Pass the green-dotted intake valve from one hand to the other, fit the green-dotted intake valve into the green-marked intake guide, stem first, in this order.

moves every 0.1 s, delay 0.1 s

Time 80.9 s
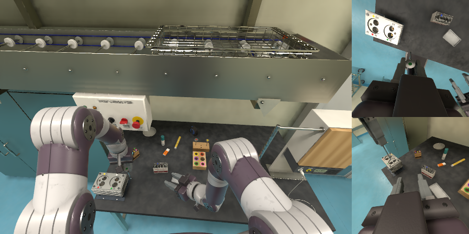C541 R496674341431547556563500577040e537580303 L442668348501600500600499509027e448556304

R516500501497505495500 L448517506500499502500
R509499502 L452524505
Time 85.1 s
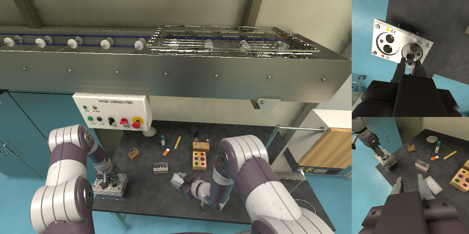C541 R502675341438553557568500573040e540576302 L418706351499600502600501510027e429586321

L501505499
L501505499
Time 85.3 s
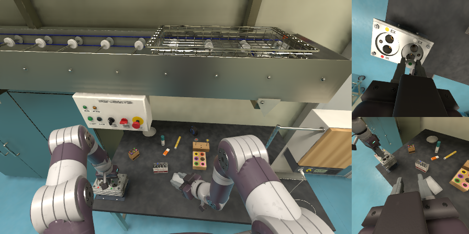C541 R502675341438553557568500573040e539576302 L417708351499600503600501510027e428587321

L500505498
L500505498
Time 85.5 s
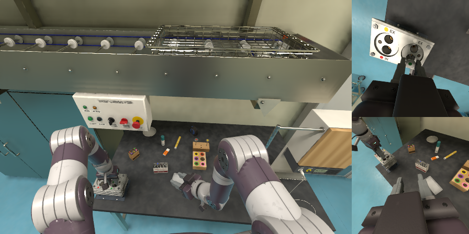C541 R502675341438553557568500573040e540576302 L418709351499600502600501510027e428588321

R501499499 L501505498
L501505498
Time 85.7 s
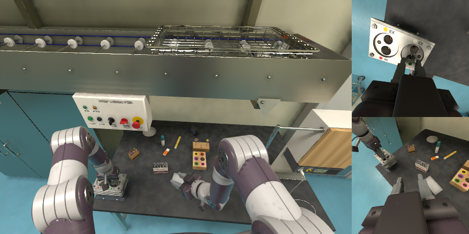C541 R502675341438553557568500573040e539576302 L417710351499600503600501510027e428589322

L500505498
L500504498
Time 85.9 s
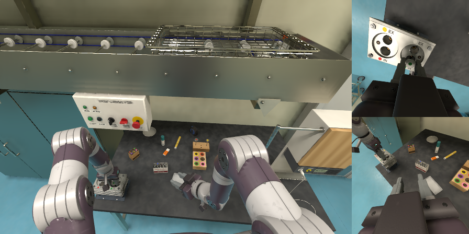C541 R502675341438553557568500573040e540576302 L418711351499600503600501510027e428590322

L501504498
L501503498500500500510
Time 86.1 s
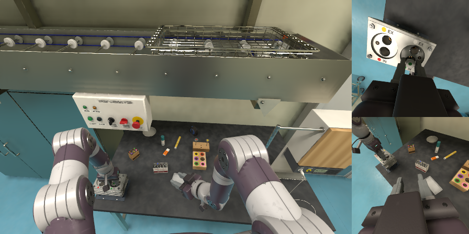C541 R502675341438553557568500573040e539575302 L417712351499600503600501510027e428591322

L500501498500500500507
L500499499
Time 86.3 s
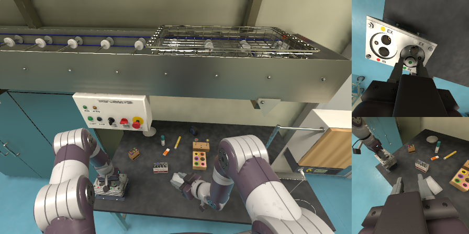C541 R502675341438553557568500573040e540575302 L418713351499600502600501510037e428592322

hold
hold
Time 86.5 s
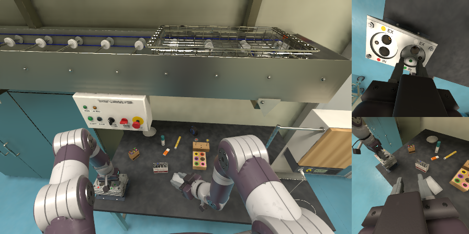C541 R502675341438553557568500573040e540575302 L417713351499600502599501510034e428592323

hold
hold
L500489500
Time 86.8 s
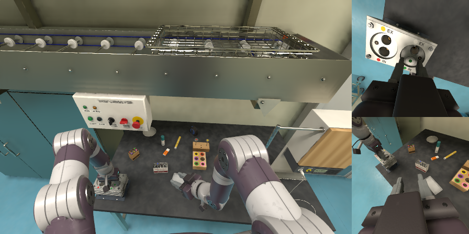C541 R502675341438553557568500573040e540576302 L417713351499600502600501510034e428592322

L501478500500500500516
L501466499
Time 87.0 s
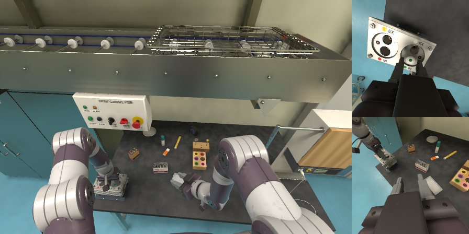C541 R502675341438553557568500573040e540576302 L417710351499600502600501510034e428591322

L501458499
L500459499
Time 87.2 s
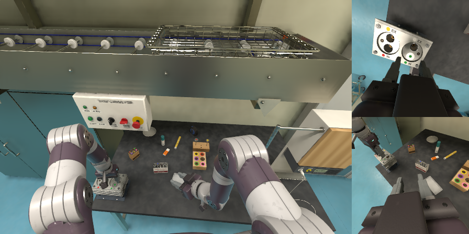C541 R502675341438553557568500573040e540576302 L418703351499600503600501510050e429585320

L500466499
L500479499
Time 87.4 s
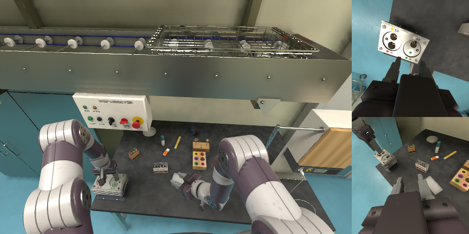C541 R502675341438553557568500573040e540576302 L417693351499600503600501510050e430576316

L501489499
L500495500
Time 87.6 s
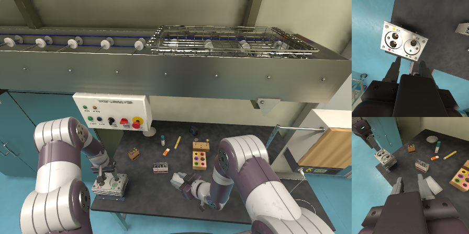C541 R502675341438553557568500573040e540576302 L417691351499600503600501510050e430574315

hold
hold
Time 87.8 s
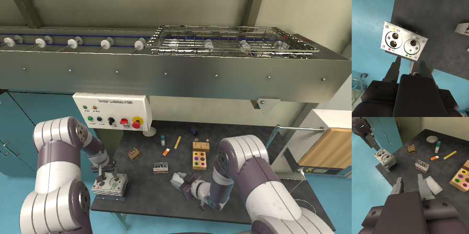C541 R502675341438553557568500573040e540576302 L417690351499600502600501510050e431574315

L501499499
hold
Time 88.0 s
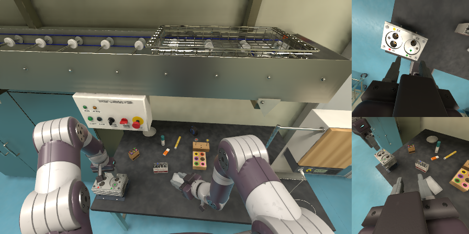C541 R502675341438553557568500573040e540576302 L417690351499600502600501510050e431574315

hold
hold
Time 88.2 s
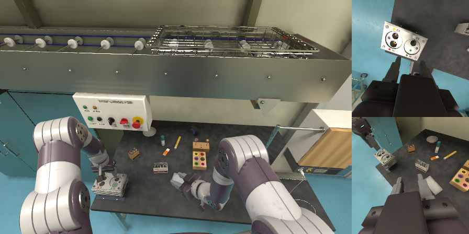C541 R502675341438553557568500573040e540576302 L418690351499600502600501510050e431574315

hold
hold
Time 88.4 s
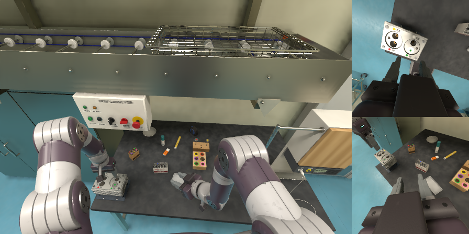C541 R502675341438553557568500573040e540576302 L418690351499600502600501510050e431574315

hold
hold
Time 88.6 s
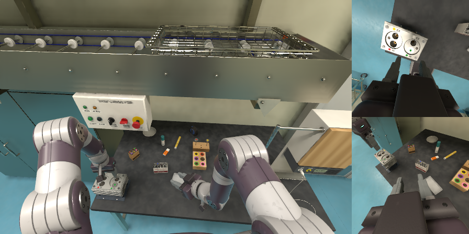C541 R502675341438553557568500573040e540576302 L418690351499600502600501510050e431574315

done
